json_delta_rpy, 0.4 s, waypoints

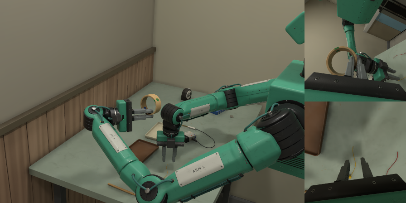R 530 6 54, 0 -1 -100, -85 -53 0, 30. L 563 131 301, -67 -75 -1, -14 14 -98, 8. Camera -55 1201 891, 45 -80 -40, -86 -51 5

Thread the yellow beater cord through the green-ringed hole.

{"right": {"position": {"x": 0.5, "y": -0.8, "z": -1.4}}, "left": {"position": {"x": -0.3, "y": -1.7, "z": -0.1}, "grip": 0.00}}
